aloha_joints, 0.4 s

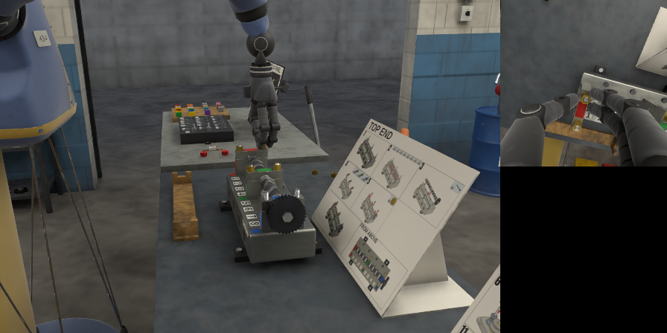R joints 120 21 -135 110 -50 16 -113, 729 -110 184, 0 0 -100, 26 -96 0, 18, tips 0 -21 176, 15 20 178, -15 20 178. Torso joints 744. Base. Camera 561 -1335 513, 10 94 -31, 99 -11 -2
[2.097, 0.372, -2.363, 1.914, -0.873, 0.272, -1.965, 0.12, 0.000, -0.021, 0.176, 0.015, 0.020, 0.178, -0.015, 0.020, 0.178, 0.744, 0.000, 0.000, 0.000]

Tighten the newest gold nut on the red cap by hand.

[2.111, 0.361, -2.388, 1.920, -0.843, 0.274, -2.314, 0.06, 0.000, -0.017, 0.176, 0.015, 0.016, 0.178, -0.015, 0.014, 0.178, 0.743, 0.000, 0.000, 0.000]
